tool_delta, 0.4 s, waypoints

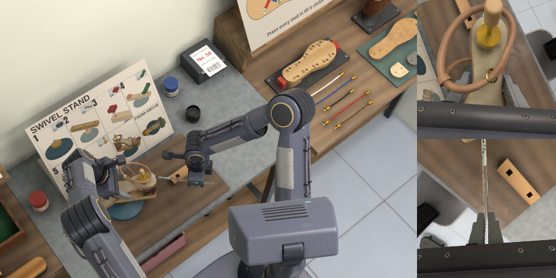R 29 1659 759, 1 100 0, 5 0 100, 5. L -182 1664 734, 49 87 9, 19 0 -98, 53. Base. Camera 2590, 4 88 48, 100 -4 0

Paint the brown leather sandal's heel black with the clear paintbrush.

R512425500501500555495 L500499501500500499481 B500500500
